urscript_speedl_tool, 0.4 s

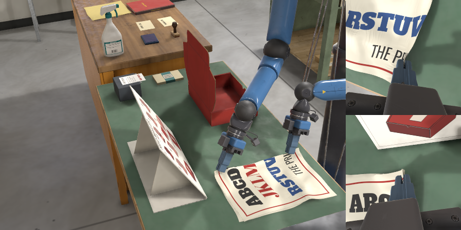R 111 1047 1215, -42 80 -43, -44 23 87, 2. L 376 1048 1299, -24 89 -38, -38 27 88, 2. Base. Camera 1094, -3 55 83, 100 6 0

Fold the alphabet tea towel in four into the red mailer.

speedl(in_tool([-0.020, 0.045, 0.018, 0.03, -0.01, 0.01]), a=5) # right
rq_move(147) # right
speedl(in_tool([-0.009, 0.044, 0.021, 0.04, -0.06, 0.02]), a=5) # left
rq_move(150) # left
set_base([0.000, 0.000, 0.000])
